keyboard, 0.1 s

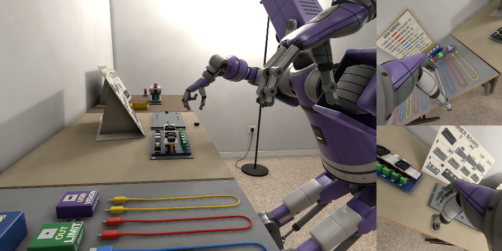R 32 214 1106, -1 100 0, -100 -1 -4, 40, tips 15 19 124, 24 74 125, 7 75 125, -10 40 66. L 178 58 395, 0 100 0, 99 0 11, 96, tips 15 12 123, 21 -106 124, 4 -106 125, -13 -107 122. Base. Camera 317, 0 26 96, 100 -1 0

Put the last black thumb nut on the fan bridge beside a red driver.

R> d4 f11 w15 q1
